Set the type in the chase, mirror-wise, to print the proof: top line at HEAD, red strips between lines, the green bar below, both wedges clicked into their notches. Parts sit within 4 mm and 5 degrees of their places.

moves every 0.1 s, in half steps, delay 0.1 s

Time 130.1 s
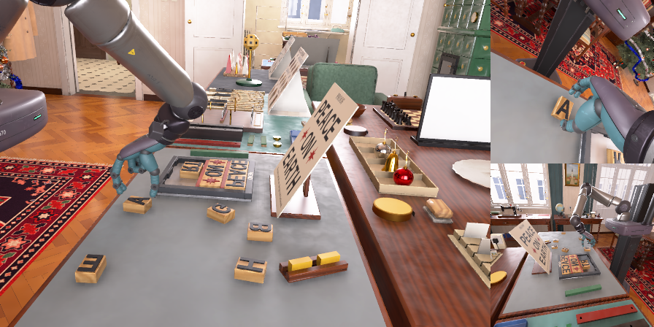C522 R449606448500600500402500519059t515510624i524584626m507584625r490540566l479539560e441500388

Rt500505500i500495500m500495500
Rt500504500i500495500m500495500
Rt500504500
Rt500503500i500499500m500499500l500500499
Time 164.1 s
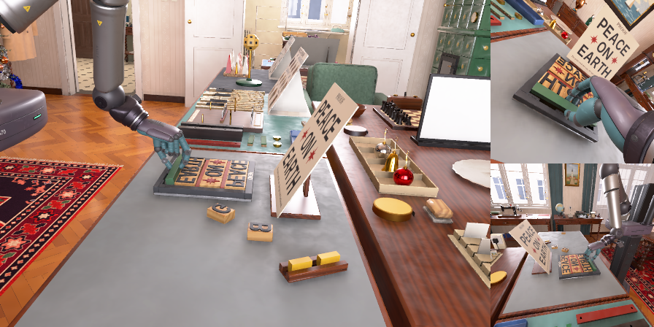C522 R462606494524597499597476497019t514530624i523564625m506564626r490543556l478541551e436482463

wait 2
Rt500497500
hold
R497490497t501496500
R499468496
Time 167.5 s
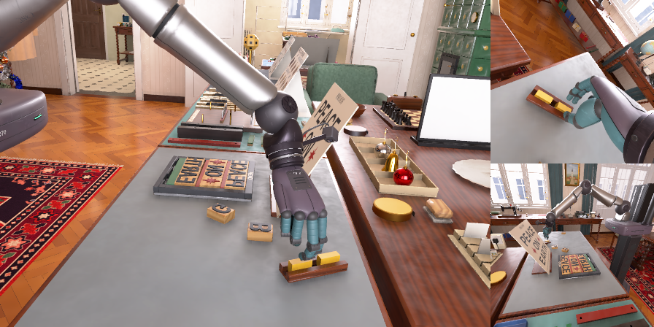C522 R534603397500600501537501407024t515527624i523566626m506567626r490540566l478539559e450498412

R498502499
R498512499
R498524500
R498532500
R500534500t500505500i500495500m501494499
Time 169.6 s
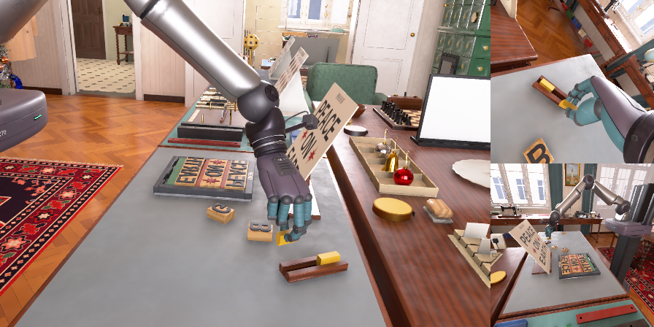C522 R526598405500600500548500412009t515536623i524559625m506560624r490541558l479541553e445488414

R392498620500454500500
R392498620500454500500
R392498620502454501500r500502499
R392498620502454501500
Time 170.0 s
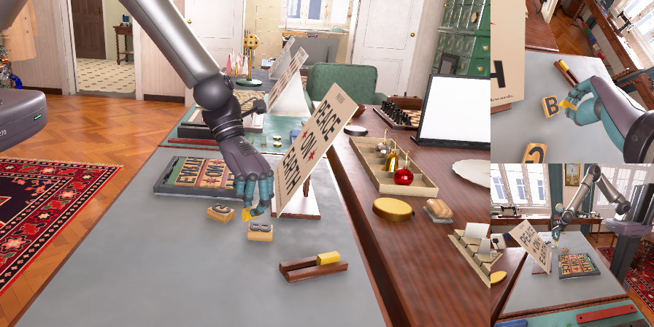C522 R510598424501600500568499427009t515536623i524559625m506560624r490542557l478542551e439476421

R392498620502454501500
R392498618500454500500
R392498620500454500500
R392498620500454500500
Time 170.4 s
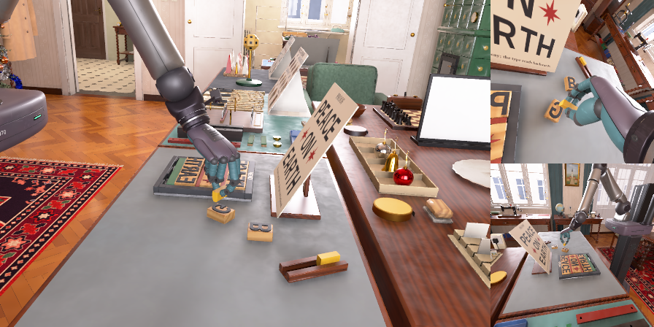C522 R493597444500600500585500447009t515536623i524559625m506560624r490543556l478542551e433469428

R392498620500454500500
R394498619500454500500
R394498617500454500500
R395500615500454500500
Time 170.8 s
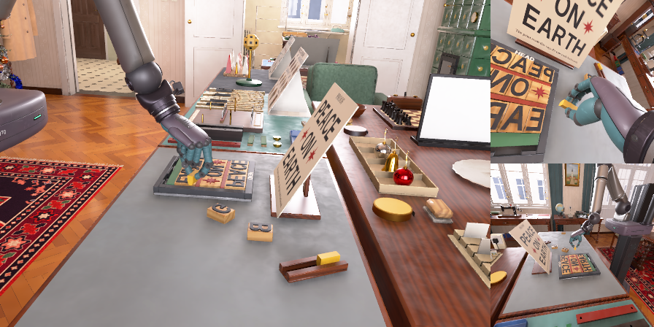C522 R477597463501600500595499469009t515536623i524559625m506560624r490543556l478542551e430466435

R407504602500460500500
R427514576502470501500
R454518548502480501500
R475516524
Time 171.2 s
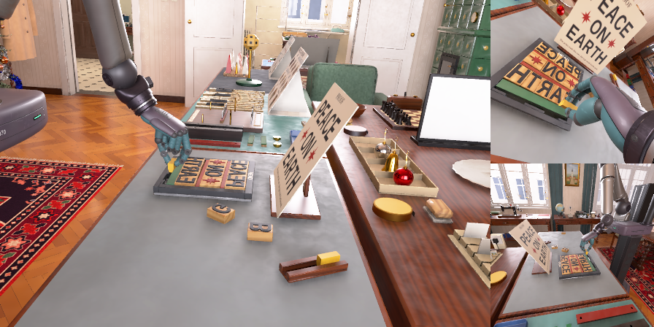C522 R462598480501600500600499492009t515536623i524559625m506560624r490543556l478542551e429466443

hold
hold
hold
hold
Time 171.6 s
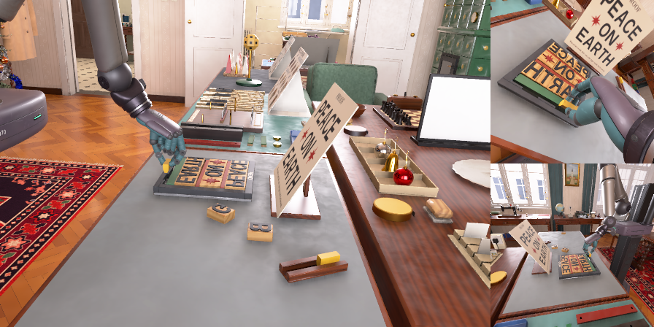C522 R459600483500600501600500496009t515536623i524559625m506560624r490543556l478542551e431468444

R499512494512502499500
R498524490522504499500
R496528491522504499500
R496522493
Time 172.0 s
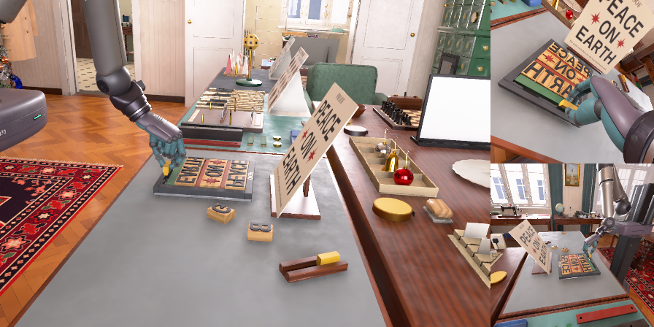C522 R459602483501600505600500496009t515536623i524559625m506560624r490543556l478542551e433470443

R497512495
R497508495
R499506494496500499500
R500506498490500500500
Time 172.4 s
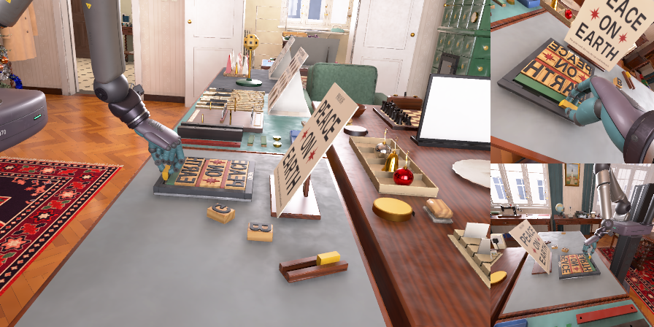C522 R458605482501599511600500494009t515536623i524559625m506560624r490543556l478542551e436473440

R499506504484500500500
R499508506480500501500t502515495i498492497m500493497
R499506504t500505498i499497499m500498499
R499504502490500500500t500499500i500501500m500501500
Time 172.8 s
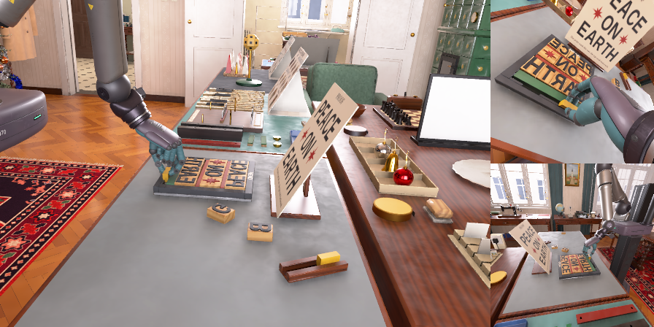C522 R459606482501600503600499494009t515536624i524560625m506560624r490543556l478542551e436474445

R498502500t500497500i501503500m500503500
hold
Ri500502500
Rt500498500r500499502l500499501
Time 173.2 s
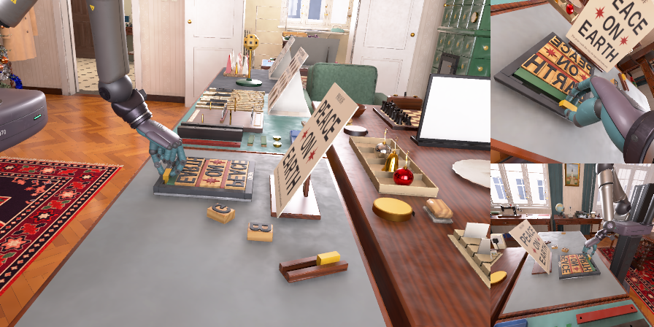C522 R459607483501600500600499494015t515533624i525562625m506563624r490543556l478542551e436474447

Ri499501500m500501500r500497503l500499503
Rt500498501m500501501r500498506l501498506
R496490499t500498501r500500505
R491472498i500501500r500500503l500500502
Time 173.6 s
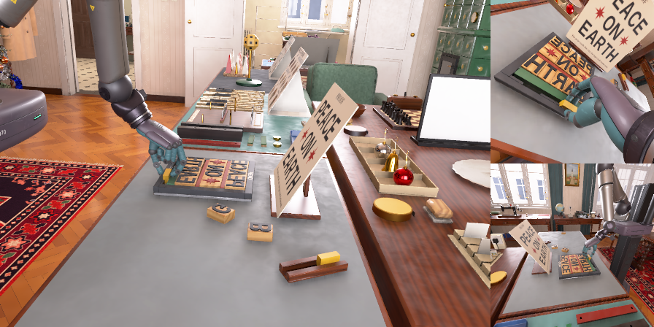C522 R459607483501600500600499494018t515530624i524563625m506564625r490541561l478540555e436474448

R483466498r500500502l500500502
R475472498502498501500r500500502
R473488498r500500502
R479500499r500500502l500500502
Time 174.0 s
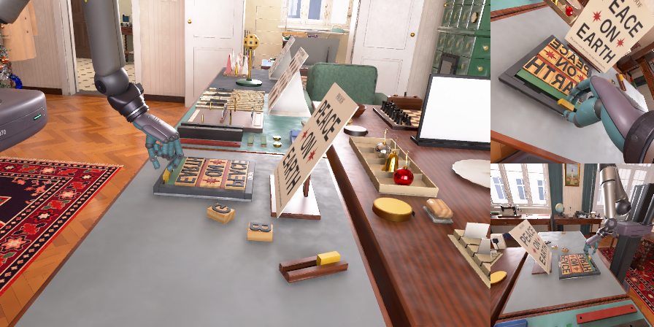C522 R456603483500600500600500495020t515529625i524564625m506564625r490541564l478539558e432470447

R489510498
R496516499r500499501
R500520498
R500520498l501500500
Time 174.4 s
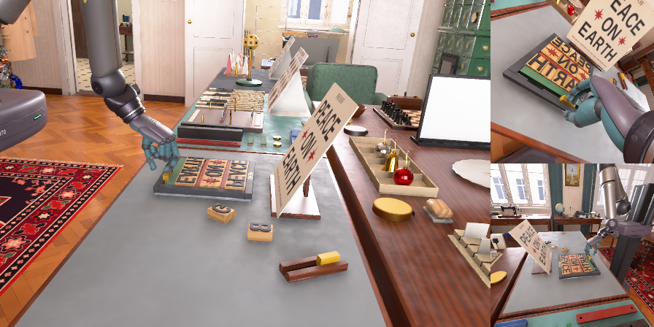C522 R454604483500600501600500495020t515529625i524564625m506564625r490540566l478539559e433471447

R500520498
R500520498i500500501m500501500
R497522497i500501501
R495522497
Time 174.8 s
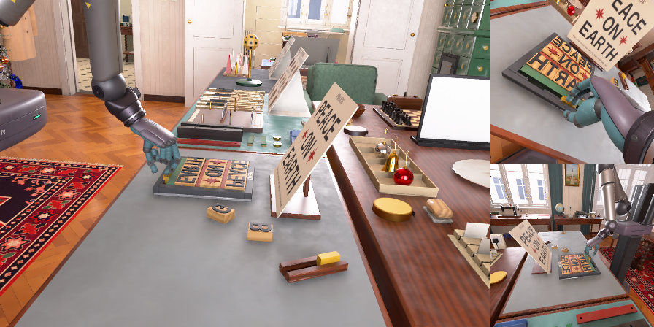C522 R455606483501600501600499495018t515529625i523562624m506562624r490540566l479539559e435473448

R493512497i501504502m500503502
R493496496m500504502
R493482496i501506502m500505502
R495470497
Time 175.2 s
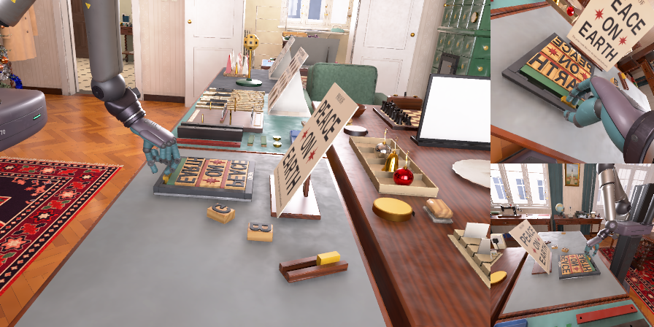C522 R455606483501600501600499495019t515529625i524563625m506564625r490540566l479539559e435474448

R499466496
R497474497i500499500m500499500
Ri500498500
Ri500498499m500498499
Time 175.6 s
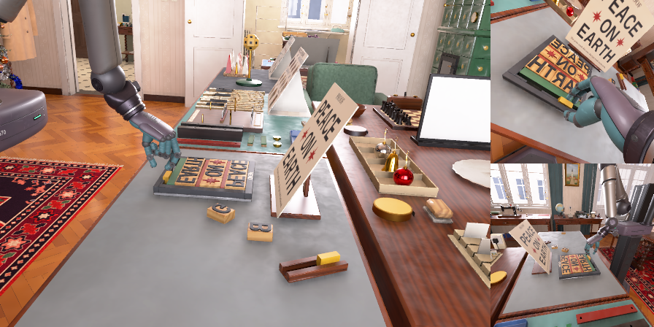C522 R455602483500600501600500495022t515529625i524566626m506566626r490540566l479539559e431469447

hold
hold
R511482487502506500500t500497500i500502500m500502500e492488481
R528470471502512500500
R559470443504526499500
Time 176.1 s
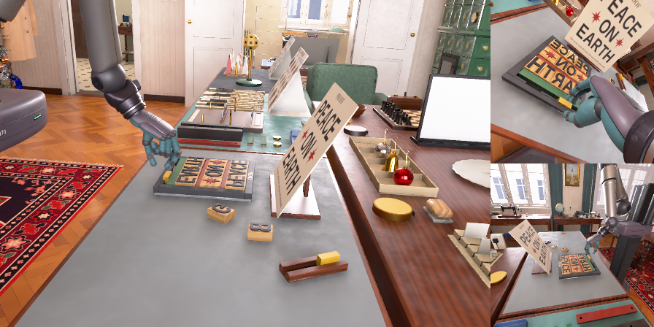C522 R455600482500600501600500494023t515528625i524565625m506565625r490540566l479539559e431468446

R585480416504538499500
R606492397504548499500
R616498389504550499500
R617498386504552499500
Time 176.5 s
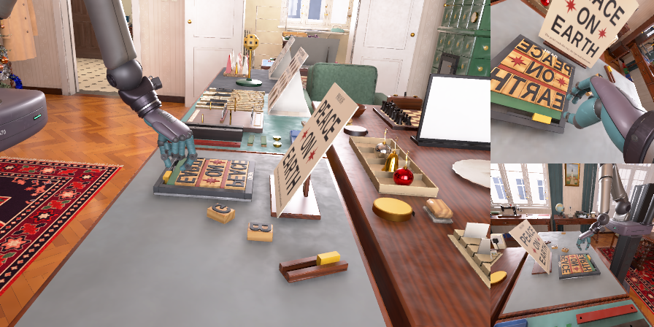C522 R469597470500600503597500474025t515526625i524566625m506566625r490540566l479539559e429466439

R619498386504552499500
R617498385503552497500
R619500384503552497500e531530458
R617500385503552497500e535536457
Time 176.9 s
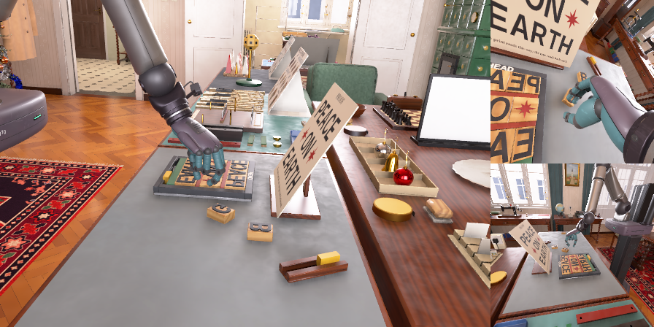C522 R488598452502600505585501448025t515526625i524566625m506566625r490540566l479539559e432468433

R617500385503552497500e539544456
R617498386501552496500e540550458
R617498386501552496500e544558459
R617498386501552496500
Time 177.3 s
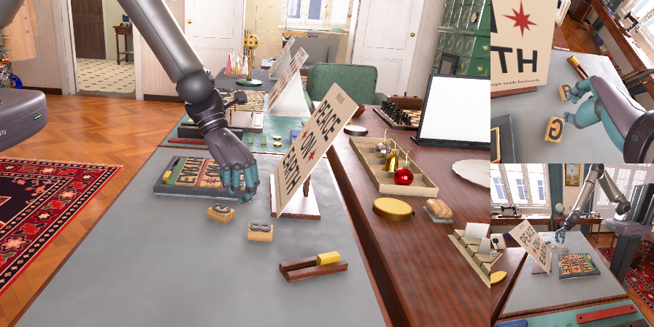C522 R507598434505600505567501426025t515526625i524566625m506566625r490540566l479539559e437474426

R617498386501552496500
R620500388501550498500
R621500392500546498500
R624500399499534504500
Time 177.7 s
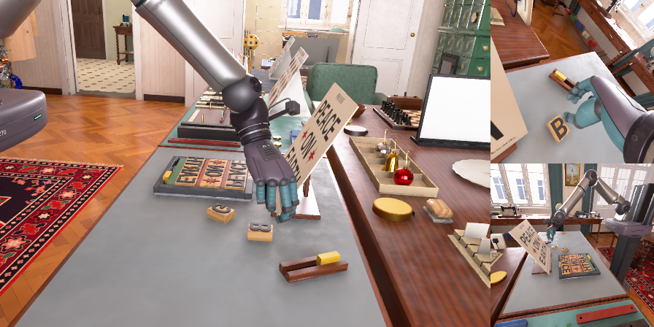C522 R527598417507600504544501410025t515526625i524566625m506566625r490540566l479539559e444485419

R621502412496518509500
R594516437494504512500
R563530461494494512500
R531530485496492507500
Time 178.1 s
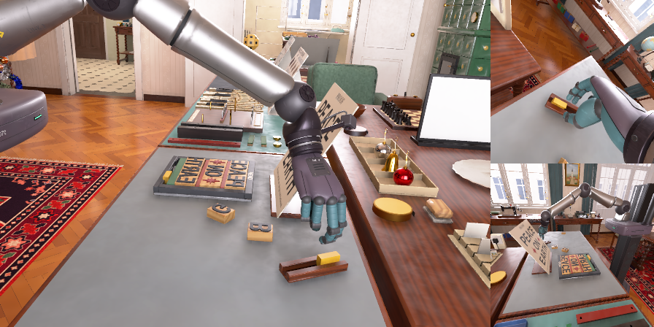C522 R544599403502600502534501406025t515526625i524566625m506566625r490540566l479539559e453503416

hold
hold
hold
hold
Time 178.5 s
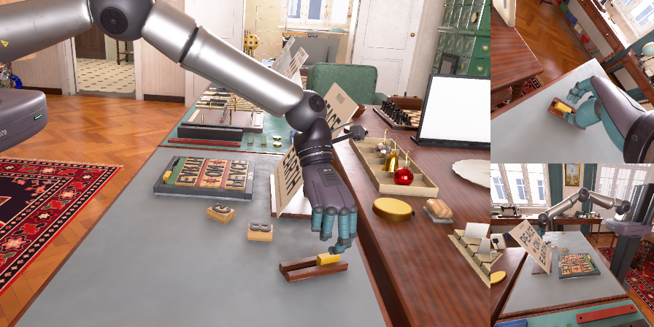C522 R547603402500600501537501407025t515526625i524566625m506566625r490540566l479539559e455511416

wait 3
R498498500
hold
hold
R498510500500498500500
R498522499
R498534499
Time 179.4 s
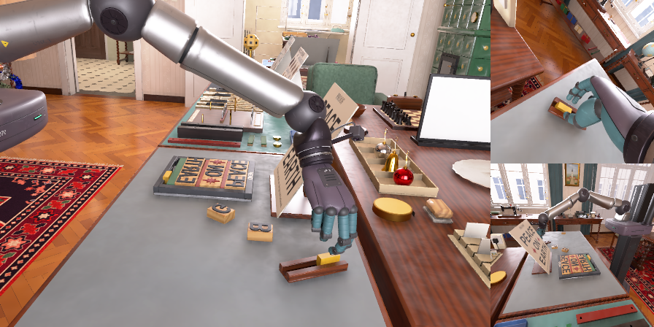C522 R547603402500600501537501407025t515526625i524566625m506566625r490540566l479539559e455511416

R498534499t500507500i500495500m500495500
R498524500
R498514500t500506500i500495500m500495500
Rt500506500i499495500m500495500
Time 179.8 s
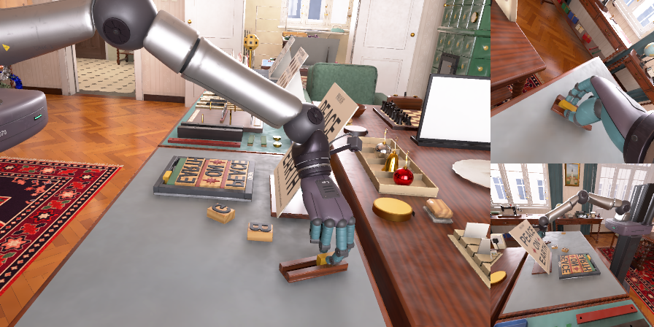C522 R547609402500600501538501407015t515532625i524562625m506562625r490540566l479539559e456514417

Rt500502500i500497500m500498500
Rt501509497i499497498m500497498r500500499l500500499
Rt502517493i499493497m500494496r500500497l500500497
Rt502521492i498491497m499492496
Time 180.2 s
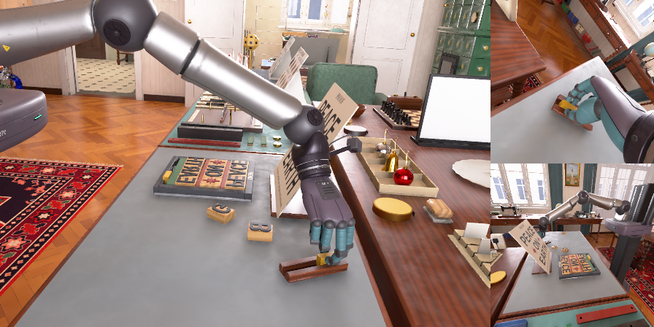C522 R547609402500600501538501407010t515535624i524560625m506560625r490540565l479539559e456515417

R498498499t502520492i498490497m499490496r500500497l501500497
Ri498489496r500500497
Rl501501498
Rr500500497l500500498
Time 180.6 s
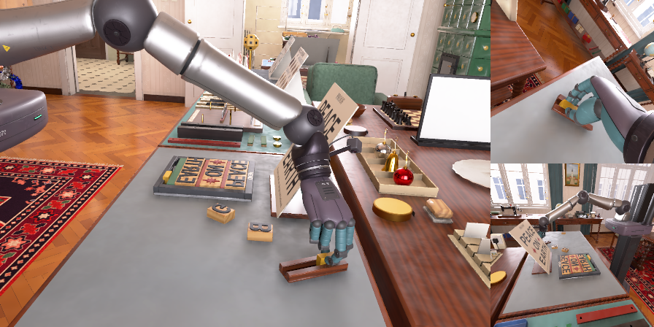C522 R547609402500600501538501407009t515536624i524560625m506560625r490540561l479539555e456515417

R498498499
Rr500501497l500500498
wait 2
R496474499r499501499l500501499
R490452500500504498500
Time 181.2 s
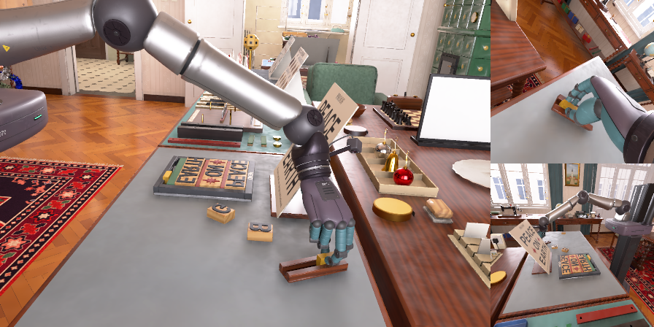C522 R547609402500600501538501407009t515536624i524560625m506560625r490541557l479540552e456515417

R460434505501520496500
R423436514503538493500r500501499l500501499e475408508
R391452536503542493500
R376472560503532493500
